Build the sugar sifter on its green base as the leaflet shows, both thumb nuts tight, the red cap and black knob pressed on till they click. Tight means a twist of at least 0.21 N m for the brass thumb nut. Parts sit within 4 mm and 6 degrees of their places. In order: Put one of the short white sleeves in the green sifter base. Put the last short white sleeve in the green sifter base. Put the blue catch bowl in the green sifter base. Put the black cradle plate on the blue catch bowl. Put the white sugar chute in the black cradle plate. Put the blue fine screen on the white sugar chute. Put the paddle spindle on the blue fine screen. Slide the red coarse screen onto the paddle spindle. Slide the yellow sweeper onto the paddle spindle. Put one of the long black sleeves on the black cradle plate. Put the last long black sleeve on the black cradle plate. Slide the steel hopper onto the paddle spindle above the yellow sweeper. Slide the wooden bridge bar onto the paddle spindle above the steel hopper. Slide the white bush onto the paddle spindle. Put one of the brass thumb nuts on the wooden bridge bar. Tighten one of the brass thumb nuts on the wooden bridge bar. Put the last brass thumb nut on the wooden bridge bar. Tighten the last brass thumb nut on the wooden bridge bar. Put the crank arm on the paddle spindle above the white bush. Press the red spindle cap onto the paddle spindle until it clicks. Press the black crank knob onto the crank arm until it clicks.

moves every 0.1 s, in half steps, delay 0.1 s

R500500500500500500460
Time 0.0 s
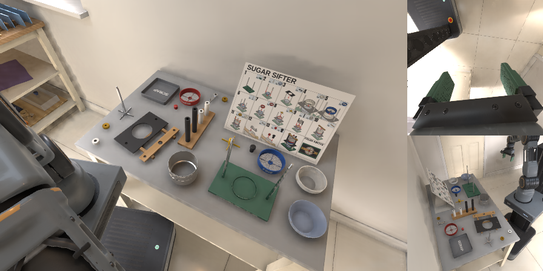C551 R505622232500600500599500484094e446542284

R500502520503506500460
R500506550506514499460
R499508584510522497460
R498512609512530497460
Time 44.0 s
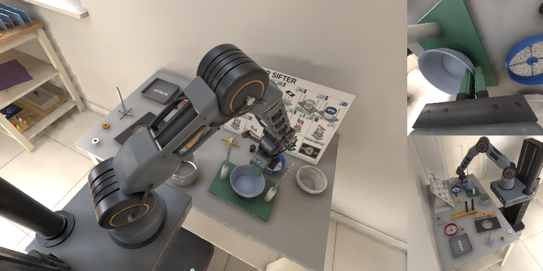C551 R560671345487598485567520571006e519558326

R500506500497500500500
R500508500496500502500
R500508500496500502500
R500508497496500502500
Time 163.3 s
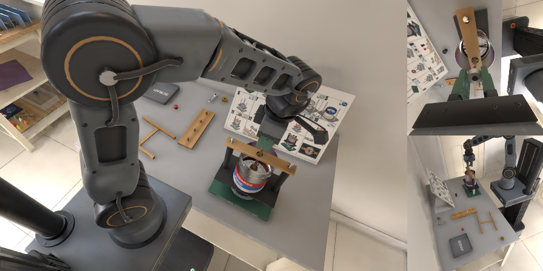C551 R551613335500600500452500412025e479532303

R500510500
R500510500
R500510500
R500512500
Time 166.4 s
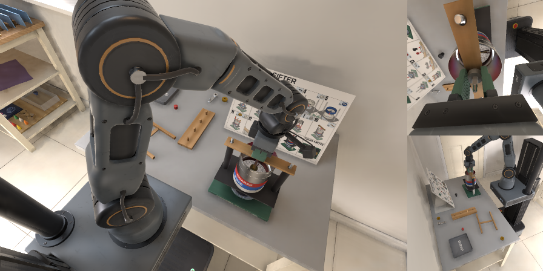C551 R550626335500600500452500412025e484533306

hold
hold
hold
hold
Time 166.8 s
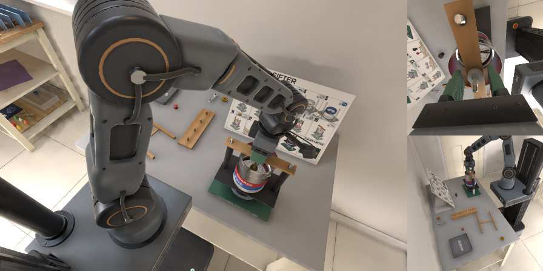C551 R550626335500600500452500412048e484533306

R500482500
R500456500
R489448504500494500500
R473456512500482500500
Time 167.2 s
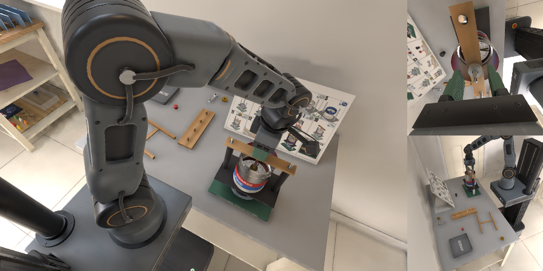C551 R550620335500600500453500412048e482532305

R447474528500460500500
R418496543500436500500
R397510550500422500500
R390518553500416500500
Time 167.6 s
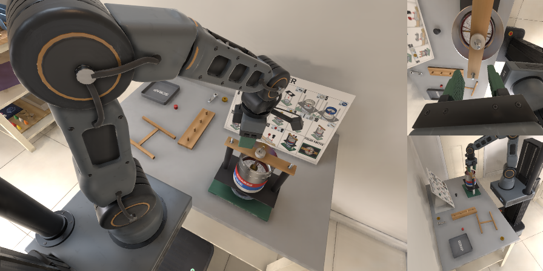C551 R533617344501600500496500400048e470530300

R392522554500414500500
R393526552500416503500
R393532552500416503500
R393538552502418501500
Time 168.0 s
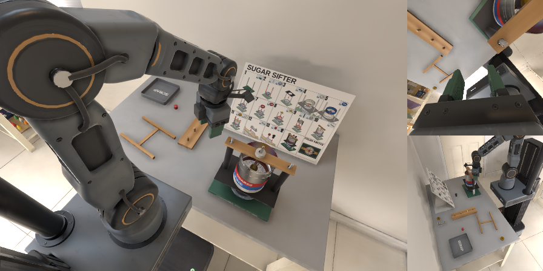C551 R509623355501600500558499418048e465530297

R395544554502418501500
R396548552499420502500
R397550550499420502500
R397550550500420503500
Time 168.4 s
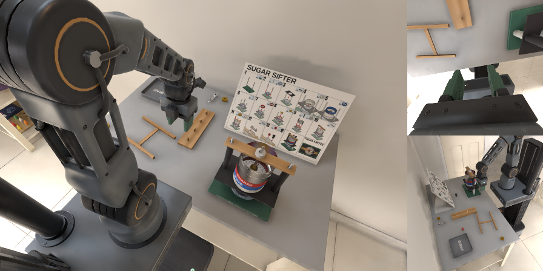C551 R489631366501600499592499460048e467530301

R400552550500422503500
R399552552502420501500
R397552550502420501500
R397552550500422503500
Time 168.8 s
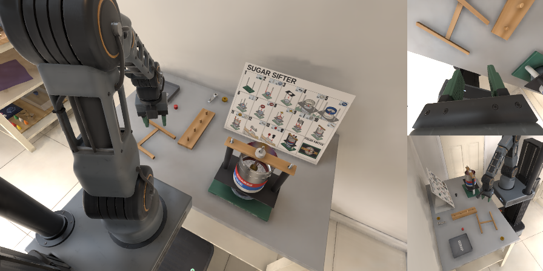C551 R464644378501600500596499527048e465533319

R399554552500422503500
R399552552500422503500
R396552552500420503500
R399554552502420501500
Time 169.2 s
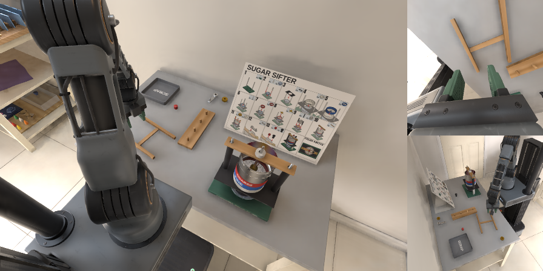C551 R441655389501600499564500577048e455541336

R399554552502420501500
R399552552500422503500
R399552552500422503500
R400552550502422501500
